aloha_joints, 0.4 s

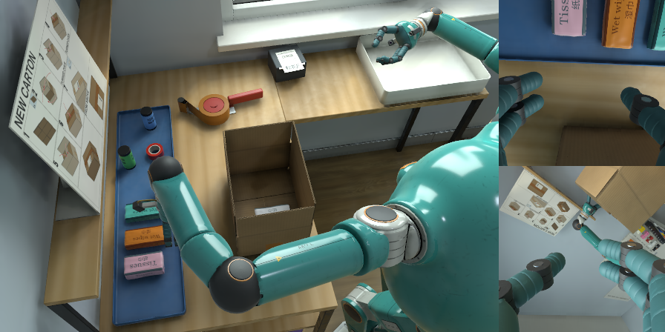R joints 52 75 -19 83 -17 77 -35, 509 -254 294, 1 100 -4, -74 -1 -67, 30, tips 0 -24 145, 12 23 146, -12 24 147. L joints 88 107 -69 96 -80 81 -16, 449 534 175, 5 9 -99, 88 -47 0, 72, tips 0 45 146, 12 -43 147, -12 -44 147. Torso joints 412. Base. Camera -88 672 1144, 48 -34 -81, -60 -80 -2
[1.530, 1.872, -1.211, 1.677, -1.402, 1.419, -0.285, 0.57, 0.000, 0.045, 0.146, 0.012, -0.043, 0.147, -0.012, -0.044, 0.147, 0.904, 1.316, -0.338, 1.441, -0.299, 1.346, -0.609, 0.24, 0.000, -0.024, 0.145, 0.012, 0.023, 0.146, -0.012, 0.024, 0.147, 0.412, 0.000, 0.000, 0.000]

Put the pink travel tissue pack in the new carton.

[1.545, 1.814, -1.411, 1.463, -1.402, 1.254, -0.469, 0.57, 0.000, 0.045, 0.146, 0.012, -0.044, 0.147, -0.012, -0.044, 0.147, 0.903, 1.315, -0.338, 1.440, -0.298, 1.347, -0.610, 0.24, 0.000, -0.024, 0.145, 0.012, 0.023, 0.147, -0.012, 0.023, 0.147, 0.413, 0.000, 0.000, 0.000]
